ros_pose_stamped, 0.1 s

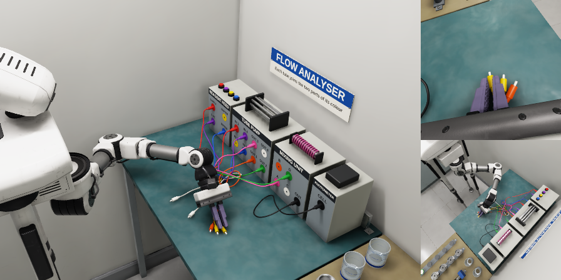R 641 -158 22, -4 -71 -70, -100 6 0, 8. Base. Camera 150 -954 1028, 40 71 -58, 87 -49 0
pose: {position: {x: 0.6414, y: -0.1585, z: 0.0225}, orientation: {x: 0.634, y: -0.671, z: 0.262, w: 0.281}}
gripper: {position: 0.0084}
base: {forward: 0.0000, left: 0.0000, turn_left: 0.000}

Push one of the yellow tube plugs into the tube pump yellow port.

pose: {position: {x: 0.6418, y: -0.1597, z: 0.0182}, orientation: {x: 0.635, y: -0.672, z: 0.260, w: 0.278}}
gripper: {position: 0.0001}
base: {forward: 0.0001, left: -0.0001, turn_left: 0.000}
